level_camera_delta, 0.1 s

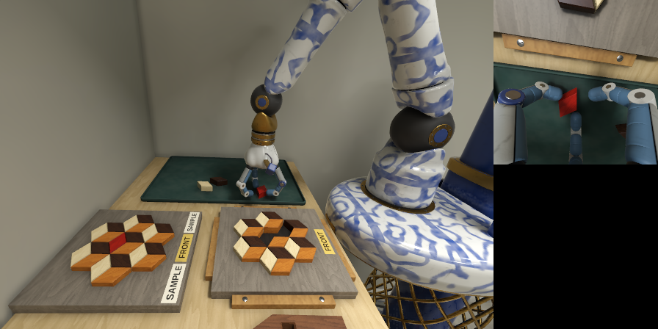R 49 323 536, 0 100 0, -94 0 34, 43, tips 0 -30 133, 25 15 132, -25 15 133. Base. Camera 338, 2 41 91, 100 -5 0

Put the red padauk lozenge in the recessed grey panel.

R500501500500500500499t500500500i500500500m501499500 B500500500
